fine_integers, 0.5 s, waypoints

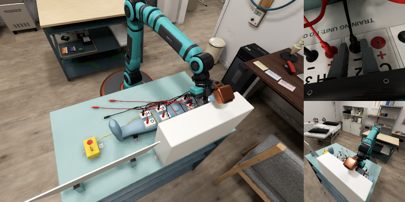R 775 -128 1017, 48 -16 -86, 31 95 0, 21. Base. Camera 900 -668 1651, -40 47 -79, 69 72 7
77466,-12801,101724,4109,25832,-1098,2051,0,0,0

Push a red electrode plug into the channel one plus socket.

70175,-11104,107074,7779,25372,-1366,2051,23,-8,-1
